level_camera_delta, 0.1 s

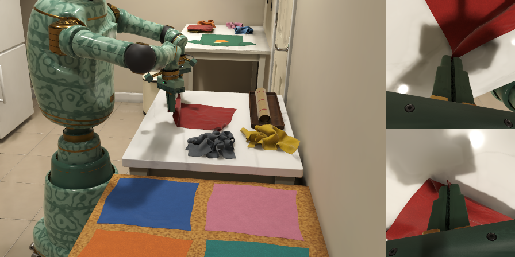R -72 569 1564, 4 100 -1, -64 3 77, 2. L -52 569 1802, 5 100 0, -77 4 -64, 2. Base. Camera 1461, 1 38 92, 100 -2 0

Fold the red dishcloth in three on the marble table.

R480515501500500503498 L481514502501500503502 B500500500
